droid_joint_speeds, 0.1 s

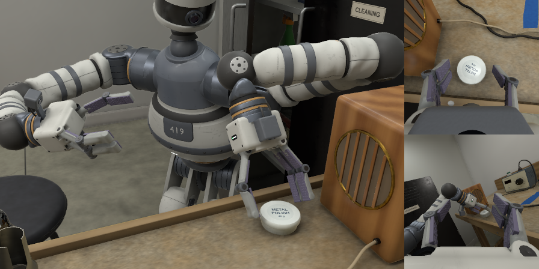R joints 98 27 104 84 3 -45 112, 432 98 1097, -18 95 25, 87 27 -41, 87. L joints -10 121 -133 128 84 99 -71, 377 370 986, 35 51 -78, 82 -57 -1, 87. Torso joints 406. Camera 903 508 1378, -79 -42 -45, -47 88 0

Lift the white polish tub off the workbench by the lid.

[0.00, 0.00, 0.00, -0.01, 0.00, -0.01, 0.00, 0.28, -0.09, -0.04, 0.08, -0.01, -0.04, 0.04, -0.01, 0.28, 0.001]
